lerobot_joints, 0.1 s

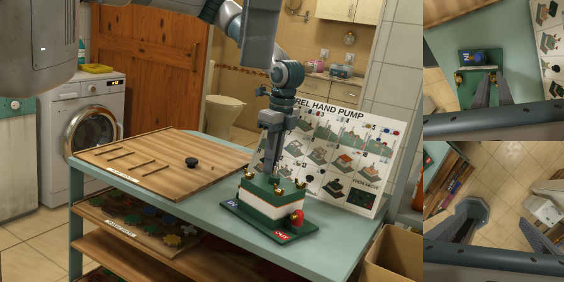R joints 125 58 -98 126 -62 97 -112, 435 -290 496, 0 0 -100, 0 -100 0, 128. L joints 86 54 -113 101 -98 65 -172, 572 356 120, 0 0 -100, 66 75 0, 15. Torso joints 903. Camera 411 -687 530, -1 95 -32, 99 5 11
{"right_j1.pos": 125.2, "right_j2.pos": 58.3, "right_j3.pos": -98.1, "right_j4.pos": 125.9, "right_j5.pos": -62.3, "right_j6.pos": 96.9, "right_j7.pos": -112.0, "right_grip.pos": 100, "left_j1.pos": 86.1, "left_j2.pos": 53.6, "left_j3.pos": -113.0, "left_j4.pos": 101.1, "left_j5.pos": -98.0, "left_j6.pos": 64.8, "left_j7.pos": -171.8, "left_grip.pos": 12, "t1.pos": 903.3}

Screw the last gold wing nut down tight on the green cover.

{"right_j1.pos": 125.2, "right_j2.pos": 58.3, "right_j3.pos": -98.1, "right_j4.pos": 125.9, "right_j5.pos": -62.3, "right_j6.pos": 96.9, "right_j7.pos": -112.0, "right_grip.pos": 100, "left_j1.pos": 86.1, "left_j2.pos": 53.5, "left_j3.pos": -112.9, "left_j4.pos": 101.0, "left_j5.pos": -97.9, "left_j6.pos": 64.9, "left_j7.pos": -170.8, "left_grip.pos": 35, "t1.pos": 903.2}
